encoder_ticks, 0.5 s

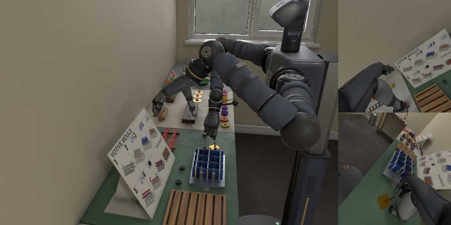R joints 98 43 -145 125 41 -12 25, 326 -116 59, 0 -1 -100, 9 100 -1, 4, tips 18 33 106, 18 61 108, 6 43 74, -10 40 66, -22 39 60. L joints 91 85 -58 116 86 -87 30, 450 400 426, 0 0 -100, -100 0 0, 96, tips 15 12 123, 21 -106 124, 4 -106 125, -13 -107 122, -28 -104 102. Torso joints 755. Base. Camera 319 1250 813, 16 -90 -41, -98 -17 -1
3160,2538,396,3476,2511,1914,2330,4,18,33,106,18,61,108,6,43,74,-10,40,66,-22,39,60,3085,3018,1384,3369,3023,1053,2391,96,15,12,123,21,-106,124,4,-106,125,-13,-107,122,-28,-104,102,755,0,0,2048

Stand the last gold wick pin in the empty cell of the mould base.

3134,2540,408,3463,2499,1912,2328,0,18,37,106,19,51,108,6,43,74,-10,40,66,-21,39,60,3085,3018,1384,3369,3023,1053,2391,96,15,12,123,21,-106,124,4,-106,125,-13,-107,122,-28,-104,102,755,0,0,2048
